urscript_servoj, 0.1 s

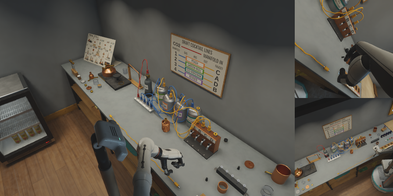R joints -78 -14 129 -72 80 41, 292 309 941, 21 -40 -89, 89 45 1, 18, tips 24 39 155, 24 95 157, 9 62 105, -14 57 94, -30 56 84. Torso joints 375. Base. Camera 60 -341 2029, 11 78 -61, 98 -19 -6
servoj([-1.3697, -0.2463, 2.2456, -1.2530, 1.3987, 0.7100])
rq_move(221)
set_thumb([0.024, 0.039, 0.155])
set_index([0.024, 0.095, 0.157])
set_middle([0.009, 0.062, 0.105])
set_ring([-0.014, 0.057, 0.094])
set_little([-0.030, 0.056, 0.084])
set_torso([0.375])
set_base([0.000, 0.000, 0.0000])

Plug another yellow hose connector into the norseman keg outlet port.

servoj([-1.3706, -0.2449, 2.2446, -1.2543, 1.4005, 0.7098])
set_thumb([0.025, 0.039, 0.155])
set_index([0.024, 0.095, 0.156])
set_ring([-0.014, 0.057, 0.093])
set_base([0.006, -0.013, 0.0000])
